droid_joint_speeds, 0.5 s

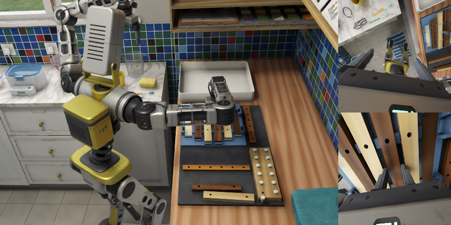R joints 94 58 -103 99 -89 81 6, 453 -297 49, 0 0 -100, 57 -82 0, 36. L joints 156 27 -111 88 147 -105 58, 323 111 427, 0 0 -100, 0 -100 0, 110. Torso joints 403. Base. Camera -727 -1005 1132, 61 52 -60, 62 -78 -6

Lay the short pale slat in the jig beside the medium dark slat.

[0.14, 0.48, 0.07, 0.38, 0.03, 0.21, 0.23, 0.65, 0.00, 0.00, 0.00, 0.00, 0.00, 0.00, 0.00, 0.00, 0.000, 0.000, 0.000, 0.000]
